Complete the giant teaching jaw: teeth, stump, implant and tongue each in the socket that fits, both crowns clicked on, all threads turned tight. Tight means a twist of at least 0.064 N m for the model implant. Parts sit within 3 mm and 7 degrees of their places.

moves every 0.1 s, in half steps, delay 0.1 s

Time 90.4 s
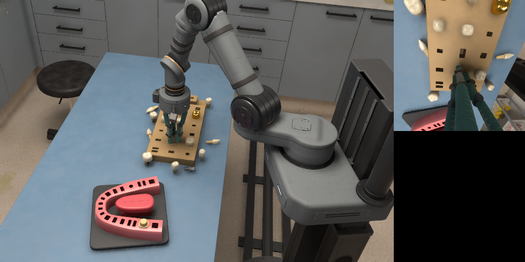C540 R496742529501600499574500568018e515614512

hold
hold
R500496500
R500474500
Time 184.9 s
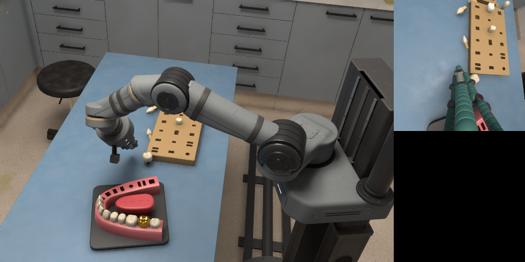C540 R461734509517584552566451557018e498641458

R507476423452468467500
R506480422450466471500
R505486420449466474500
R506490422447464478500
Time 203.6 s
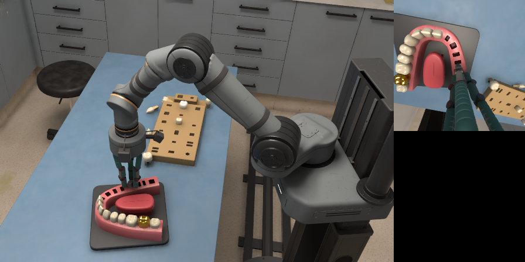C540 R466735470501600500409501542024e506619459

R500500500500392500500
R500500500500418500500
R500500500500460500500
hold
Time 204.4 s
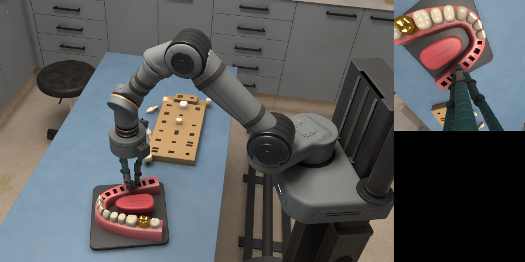C540 R466735470500600500406500465024e505617460

hold
hold
hold
hold
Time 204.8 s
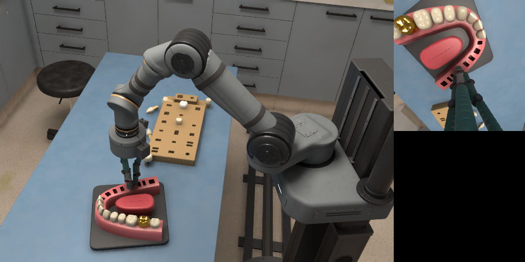C540 R467735470500600500406500465014e505618460

hold
hold
hold
R500500500500546500500
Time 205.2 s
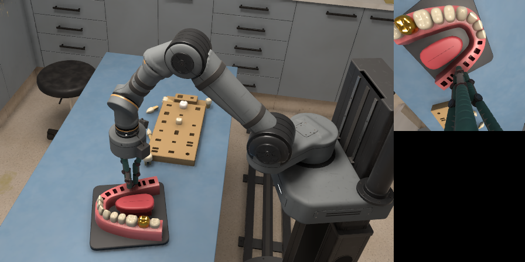C540 R467735470500600500406500465014e505618460

R500500500500590500500
R500500500500608500500
R500500500500608500500
R500500500500608500500e511510491
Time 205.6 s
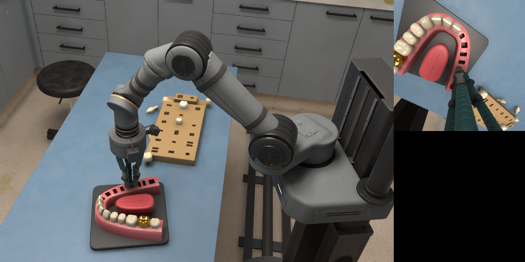C540 R467736470500600500403500526014e506618459

R500500500500608500500
R500500500500608500500
R498500501498608501500
R498500501499608503500
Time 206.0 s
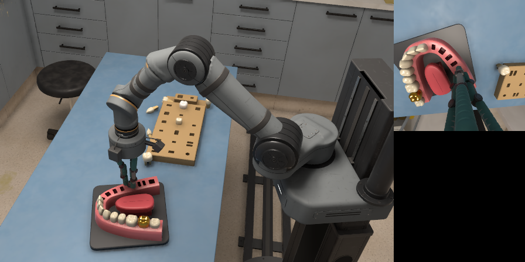C540 R467736470501600500452500588014e507620458

R498500501501606502500
R498500501500608500500
R498500501500610500500
R498500501501610502500
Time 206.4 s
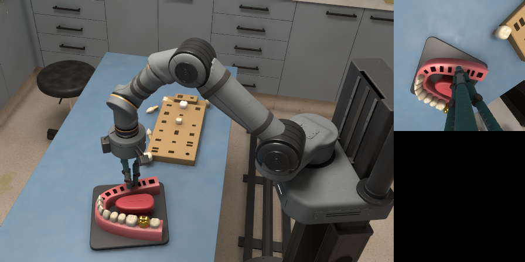C540 R467736470501600500530500595014e508622457

R498500501501608502500
R498500501501608502500e512508492
R498500501501608502500
R498500501501608502500
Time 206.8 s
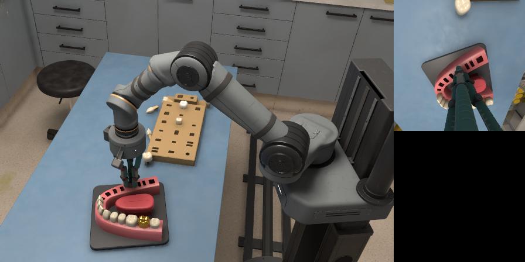C540 R467736470501600500589499545014e509623456

R498500501501608502500
R498500501501608502500
R498500501501608502500
R498500501501608502500
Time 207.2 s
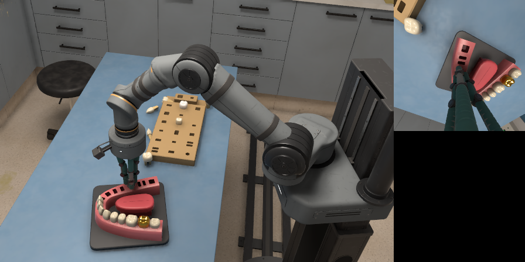C540 R467736470501600500594499467014e510625456

R498500501501608502500
R498500501501608502500e510510493
R498500501501610502500
R498498501501608502500
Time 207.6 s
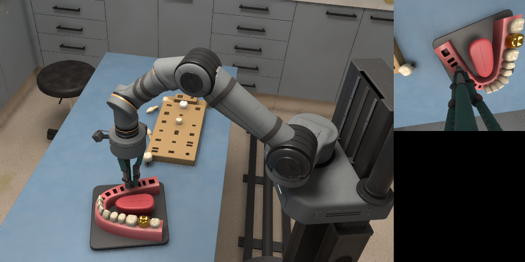C540 R467736470501600500542499409014e511626455

R498498501500600500500
R498498501500564500500
hold
hold
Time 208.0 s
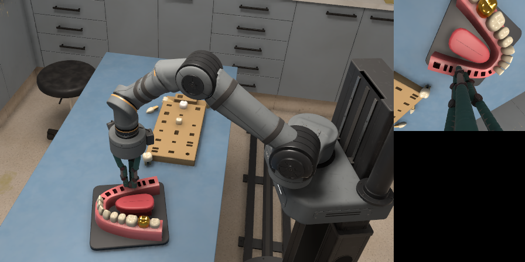C540 R467736470501600500484500401014e512628455

hold
R498498501500500500510
hold
R500500500
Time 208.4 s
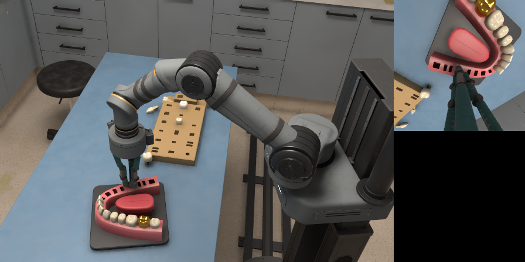C540 R466736470501600500484500401019e512628455

hold
R502500499500476500500
R502500499500432500500
R500500500500402500500
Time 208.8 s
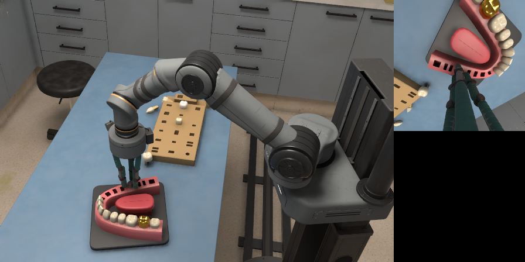C540 R466736470501600500497500400024e512628455

R499502498500392500500
R500500500500394500500e498500501
R500500500500392500500
R502500499500392500500
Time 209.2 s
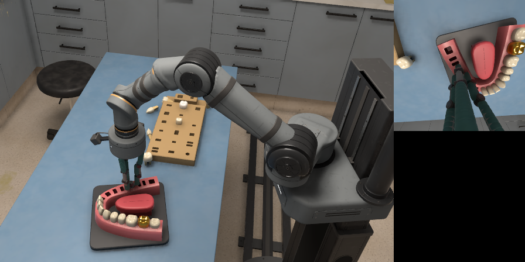C540 R466736470500600500569500427024e511626455

R500500500500390500500
R500500500500392500500
R500500500500392500500
R500500500502392499500
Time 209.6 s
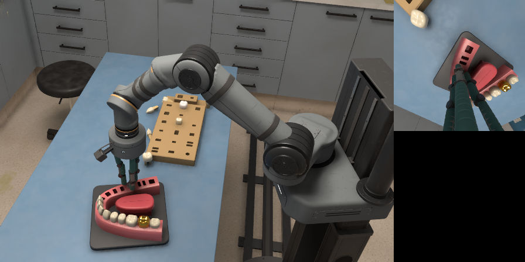C540 R466736470500600500600500500024e510625456

R500500500502392499500
R500500500499392498500
R500500500499392498500
R499500503500392500500e498498504
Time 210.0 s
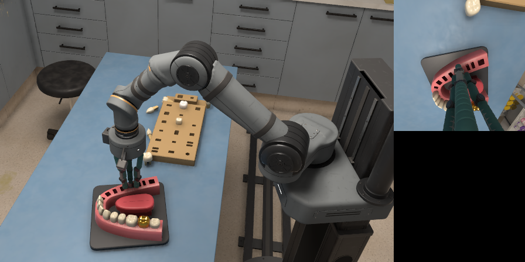C540 R466736470501600500570499572024e509623456

R500500500500392500500
R502500499499392498500
R500500500499392498500
R498500501500392500500
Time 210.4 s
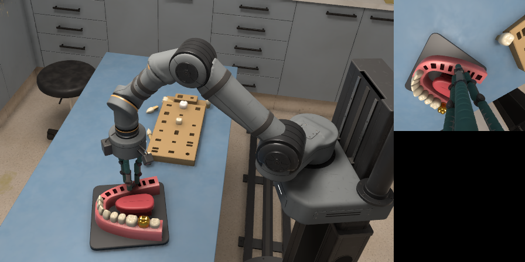C540 R467736470501600500497500600024e508622457

R500500500500390500500
R502500499500392500500
R500500500502392499500
R500500500502392499500e496498501
